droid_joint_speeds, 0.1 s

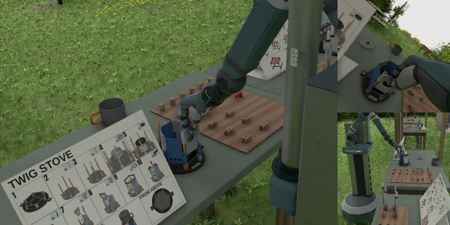R joints -93 31 118 -13 8, 15 561 128, -9 13 -99, 6 99 12, 0, tips 15 40 124, 21 52 126, 4 53 124. Torso joints 655. Base. Camera -641 -170 737, 55 68 -49, 74 -66 -10

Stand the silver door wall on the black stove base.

[0.00, 0.18, 0.00, -0.20, -0.02, 1.00, 0.000, 0.000, 0.000, 0.000, 0.000, 0.000, 0.000, 0.000, 0.000, 0.000, 0.000, 0.000, 0.00]
